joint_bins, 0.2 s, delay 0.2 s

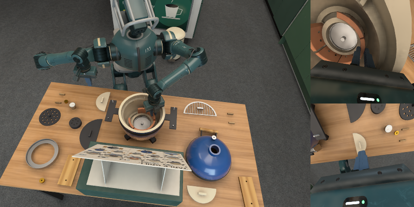R joints 122 81 -80 134 -56 114 -104, 253 -304 999, 2 0 -100, -26 -96 -1, 0. L joints 118 15 -113 92 -65 74 79, 456 26 889, 4 0 -100, -18 98 0, 12. Torso joints 256. Base. Camera 1020 -154 1879, -53 17 -83, 23 97 5

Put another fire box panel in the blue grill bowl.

128 128 128 128 128 128 128 0 128 128 128 127 128 128 127 0 128 128 128 128
